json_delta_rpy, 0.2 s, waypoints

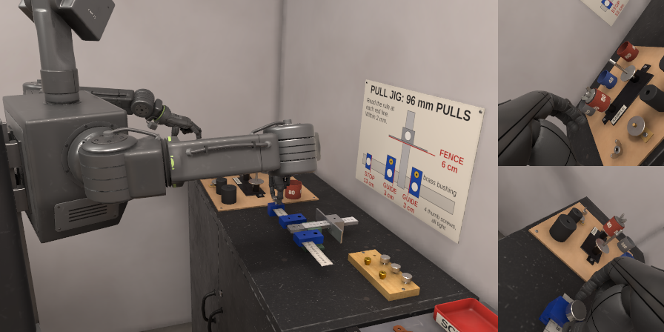R 585 -6 82, 0 0 -100, 31 95 0, 15, tips 12 21 105, 14 59 105, 6 38 59, -8 34 53, -18 34 47. L 513 380 161, 32 12 -94, -90 36 -26, 53, tips 12 -6 104, 20 -72 105, 5 -72 106, -8 -34 56, -18 -33 50. Base. Camera -132 -866 561, 55 77 -33, 81 -58 2

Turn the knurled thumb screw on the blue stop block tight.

{"right": {"position": {"x": 0.3, "y": 0.0, "z": 0.0}, "grip": 0.10, "thumb": {"thumb_x": -14.0, "thumb_y": 6.0, "thumb_z": 0.0}, "index": {"index_x": 13.0, "index_y": -6.0, "index_z": 0.0}, "middle": {"middle_x": 0.0, "middle_y": 0.0, "middle_z": -0.8}, "ring": {"ring_x": 0.0, "ring_y": 0.0, "ring_z": 0.1}, "little": {"little_x": 0.1, "little_y": 0.0, "little_z": 0.0}}, "left": {"position": {"x": 0.3, "y": 0.0, "z": -0.2}, "thumb": {"thumb_x": 0.0, "thumb_y": 0.1, "thumb_z": 0.0}, "index": {"index_x": 0.0, "index_y": -0.2, "index_z": 0.0}, "middle": {"middle_x": 0.0, "middle_y": -0.3, "middle_z": 0.0}, "little": {"little_x": 0.0, "little_y": -0.3, "little_z": -0.3}}, "base": {"forward": -0.2, "left": 0.1, "turn_left": 0.0}}
